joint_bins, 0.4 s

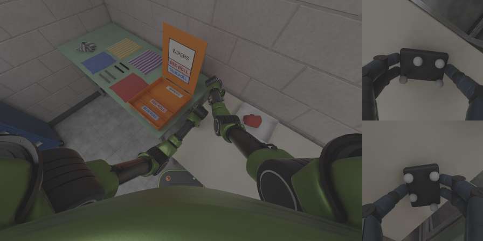R joints -2 38 48 -40 -86 -88, 685 -276 839, 0 0 -100, -4 100 0, 44, tips 0 -30 145, 12 31 147, -12 32 147. L joints -41 18 80 -19 -62 -150, 524 -124 839, 0 0 -100, 97 -26 0, 64, tips 0 41 145, 12 -40 146, -12 -40 146. Torso joints 657. Base. Head 0 62. Camera 99 -1 1644, 47 0 -88, 0 -100 0

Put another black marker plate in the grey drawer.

129 105 182 129 114 99 60 128 128 128 128 128 128 128 128 128 132 117 157 127 111 126 101 128 128 128 128 128 128 128 128 128 128 128 128 128 128 128
